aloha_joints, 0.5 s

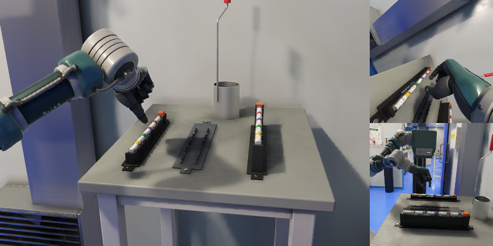R joints 38 37 -39 106 91 -66 -73, 496 -1 964, 33 37 -87, -32 91 26, 9, tips 15 30 124, 15 65 125, 7 43 74, -9 40 66, -22 39 60. Torso joints 724. Base. Camera 626 -780 1214, -4 94 -33, 100 4 -3
[0.666, 0.650, -0.683, 1.850, 1.592, -1.147, -1.266, 0.10, 0.015, 0.030, 0.124, 0.015, 0.065, 0.125, 0.007, 0.043, 0.074, -0.009, 0.040, 0.066, -0.022, 0.039, 0.060, 0.724, 0.000, 0.000, 0.000]

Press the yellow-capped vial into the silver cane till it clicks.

[0.486, 0.806, -0.589, 2.020, 1.427, -0.937, -0.929, 0.10, 0.015, 0.029, 0.124, 0.015, 0.064, 0.125, 0.007, 0.043, 0.074, -0.009, 0.040, 0.066, -0.021, 0.039, 0.059, 0.724, 0.000, 0.000, 0.000]
